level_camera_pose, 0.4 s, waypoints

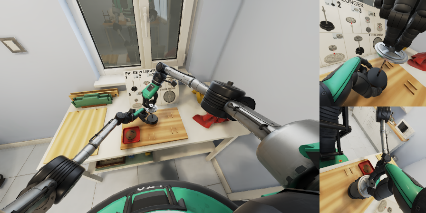R -50 473 439, 0 100 0, -77 0 -64, 17, tips 15 30 124, 24 62 126, 6 62 125, -11 43 56, -22 42 51. L -62 608 441, 76 65 -8, -11 0 -99, 41, tips 17 -9 125, 16 -83 125, 6 -45 63, -10 -42 56, -22 -41 51. Base. Head -9 47. Camera 1434, 0 74 67, 100 0 0
R487618360500600500423500436017t500500500i500500500m500500500r500500500l500500500 L485652360576565492489500401041t500500500i500500500m500500500r500500500l500500500 B500500500 E500500

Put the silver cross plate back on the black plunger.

R487620360500600501423501436003t502512497i499493498m500496498 L485654360575565492490500401025t499467494i502532494m500501500 E504498
